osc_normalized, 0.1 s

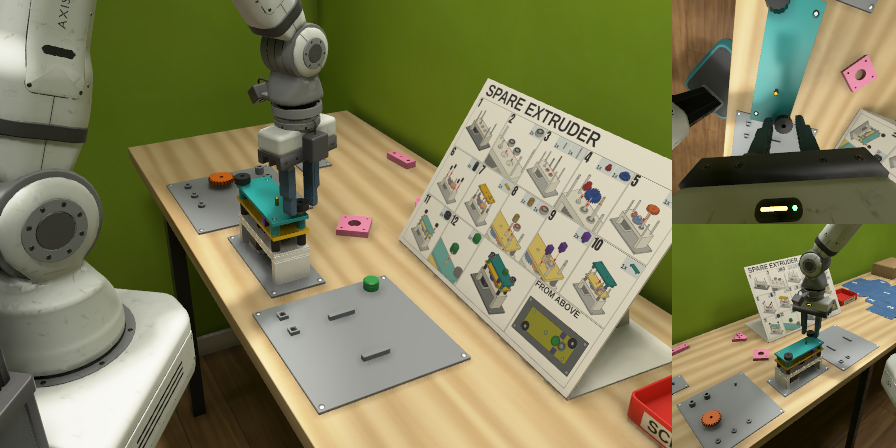R 372 -213 127, 0 -1 -100, 83 -55 1, 32. Base. Camera -485 -404 568, 87 14 -48, 16 -99 0

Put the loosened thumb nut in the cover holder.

[-0.002, -0.001, 0.004, 0.007, 0.004, -0.332, 0.42, 0.000, 0.000, 0.000]
